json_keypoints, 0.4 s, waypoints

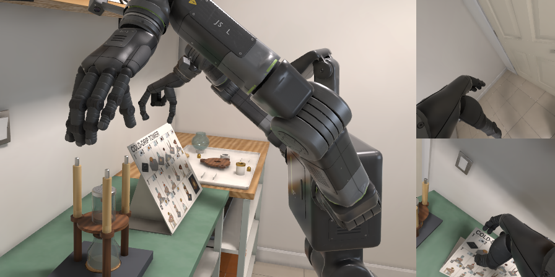R 491 -164 361, 5 0 -100, 97 -23 5, 57, tips 15 11 125, 24 83 125, 6 83 125, -10 40 66, -22 39 59. L 519 481 468, 0 0 -100, -47 -88 0, 96, tips 15 12 123, 21 -106 124, 4 -106 125, -13 -107 122, -28 -104 102. Base. Camera 407 1069 597, -5 -97 -23, -100 4 6
{"right": {"points": [484.8, -163.6, 480.8, 453.2, -154.8, 359.1, 527.9, -172.8, 362.7], "thumb": [14.9, 11.0, 124.8], "index": [23.6, 83.0, 125.3], "middle": [6.1, 82.8, 125.5], "ring": [-10.2, 40.1, 65.9], "little": [-21.8, 39.1, 59.5]}, "left": {"points": [518.7, 481.3, 587.7, 491.6, 430.3, 467.6, 546.4, 532.5, 467.8], "thumb": [15.1, 12.0, 123.1], "index": [21.1, -105.7, 124.2], "middle": [4.0, -106.2, 125.3], "ring": [-12.5, -106.9, 121.5], "little": [-28.1, -104.4, 102.2]}, "base": [0.0, 0.0, 0.000]}

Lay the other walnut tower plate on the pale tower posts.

{"right": {"points": [441.7, -304.8, 434.9, 411.9, -288.9, 313.5, 480.5, -323.5, 316.5], "thumb": [14.9, 10.8, 124.7], "index": [23.6, 83.2, 125.3], "middle": [6.0, 82.7, 125.4], "ring": [-10.2, 40.1, 66.0], "little": [-21.5, 39.2, 59.5]}, "left": {"points": [518.7, 480.4, 587.6, 491.6, 429.4, 467.4, 546.4, 531.6, 467.7]}}
